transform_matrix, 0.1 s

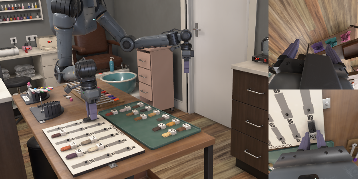R 195 -498 33, 0 0 -100, -61 79 0, 25. L 613 183 56, 0 0 -100, 0 -100 0, 94. Base. Camera 573 -1651 511, -15 94 -30, 99 14 -7
right matrix: -0.791 -0.611 -0.001 0.195 -0.611 0.791 -0.003 -0.498 0.002 -0.001 -1.000 0.033; gripper: 0.025
left matrix: 1.000 0.000 0.000 0.613 0.000 -1.000 0.000 0.183 0.000 0.000 -1.000 0.056; gripper: 0.094
base: 0.000 0.000 0.000

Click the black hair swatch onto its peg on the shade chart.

right matrix: -0.792 -0.611 -0.001 0.195 -0.611 0.792 -0.003 -0.498 0.002 -0.002 -1.000 0.021; gripper: 0.001
left matrix: 1.000 0.000 0.000 0.614 0.000 -1.000 0.000 0.183 0.000 0.000 -1.000 0.056
